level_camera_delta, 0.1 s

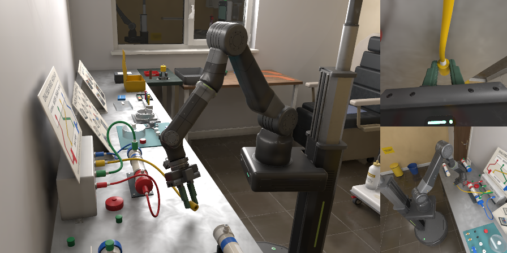R 20 630 934, 32 86 -39, 77 0 64, 22. Base. Camera 663, 1 36 93, 100 -3 0

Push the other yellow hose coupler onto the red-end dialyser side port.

R493485508500500500478 B500500500
